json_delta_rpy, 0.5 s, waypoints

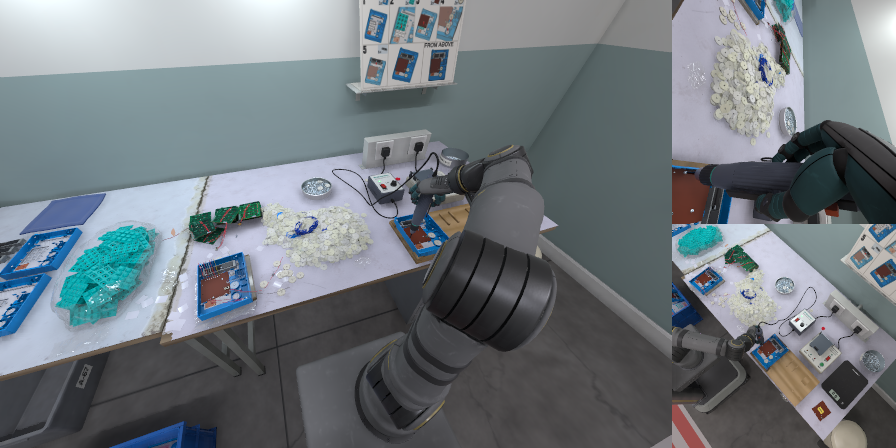R 400 -235 185, 36 -26 -90, 64 77 3, 31, tips 12 14 105, 20 58 105, 5 58 105. Base. Head -17 45. Camera 17 134 573, 68 -21 -71, -29 -96 0

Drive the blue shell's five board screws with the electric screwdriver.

{"arm": {"position": {"x": -0.2, "y": 0.2, "z": 1.0}, "grip": 0.20, "thumb": {"thumb_x": 0.6, "thumb_y": 16.0, "thumb_z": -3.0}, "index": {"index_x": -1.9, "index_y": -8.2, "index_z": -2.0}, "middle": {"middle_x": 0.0, "middle_y": -7.6, "middle_z": -2.7}}}
